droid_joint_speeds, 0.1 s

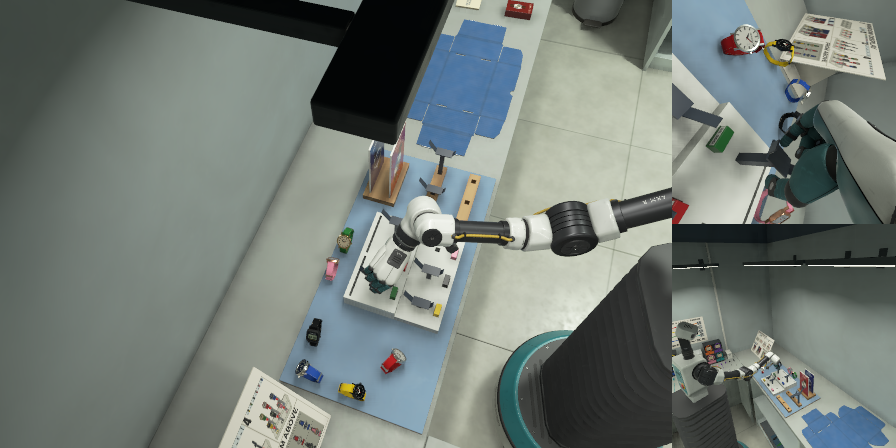R joints 55 -5 44 27 -64 -83, 717 -109 127, 44 -12 -89, 30 95 2, 23, tips 15 20 124, 15 73 125, 6 44 74, -10 41 65, -22 39 59. Torso joints 450. Base. Camera 696 453 1397, 9 -49 -87, -100 -7 -7

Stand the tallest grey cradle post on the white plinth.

[-0.11, 0.14, 0.46, 0.09, -0.38, 0.10, 0.77, 0.000, 0.000, 0.000, 0.000, 0.000, 0.000, 0.000, 0.000, 0.000, 0.000, 0.000, 0.000, 0.000, 0.000, 0.000, 0.000, 0.000, 0.000, 0.00]
